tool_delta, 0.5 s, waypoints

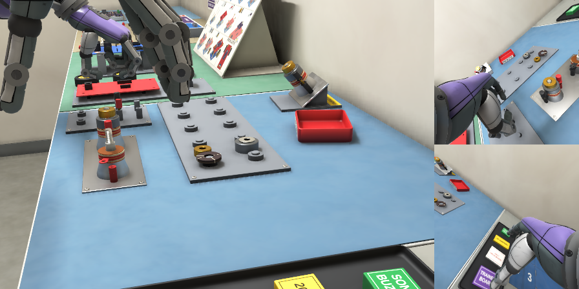R -95 92 381, 0 100 0, 97 0 22, 96, tips 15 -12 123, 21 106 124, 4 106 125, -13 107 122. L -201 217 952, 0 100 -1, -100 0 0, 17, tips 17 -23 107, 18 -67 108, 6 -44 74, -10 -40 66. Base. Camera 302, -1 34 94, 100 4 0

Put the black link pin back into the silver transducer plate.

R500500500500500500500 L416510527500499526496t500496499i500502500m501500500r500500500 B500500500
